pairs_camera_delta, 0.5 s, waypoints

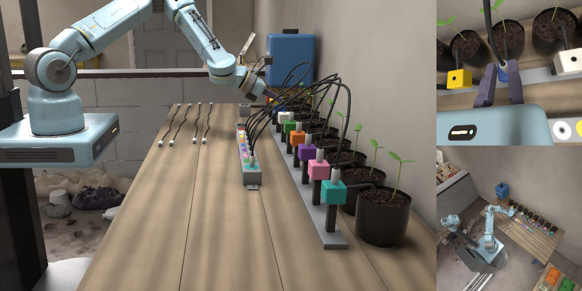R 183 -146 1190, 88 45 14, -1 31 -95, 19. Base. Camera 359, -1 -95 -31

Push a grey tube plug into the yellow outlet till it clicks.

position x=-79 y=-37 z=-25 rotation rx=-3.6 ry=-32.2 rz=+3.8 | base forward=+0 left=+0 turn_left=+0.0
